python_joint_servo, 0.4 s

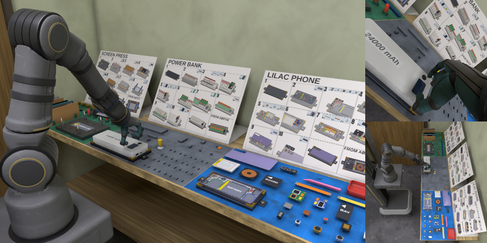R joints 34 9 53 132 -72 17 83, 444 107 52, 0 2 -100, 100 -1 0, 27, tips 13 12 91, 13 66 92, 5 37 62. Torso joints 489. Base. Camera -184 -594 494, 74 57 -37, 60 -80 -2
arm.servo_j([0.587, 0.156, 0.927, 2.310, -1.253, 0.303, 1.454])
arm.gripper.move(0.027)
arm.move_thumb(0.013, 0.012, 0.091)
arm.move_index(0.013, 0.066, 0.092)
arm.move_middle(0.005, 0.037, 0.062)
torso.move(0.489)
base.move(0.000, 0.000, 0.000)

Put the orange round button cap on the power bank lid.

arm.servo_j([0.689, 0.139, 0.980, 2.241, -1.008, 0.336, 1.206])
arm.gripper.move(0.016)
arm.move_thumb(0.014, 0.021, 0.091)
arm.move_index(0.014, 0.057, 0.092)
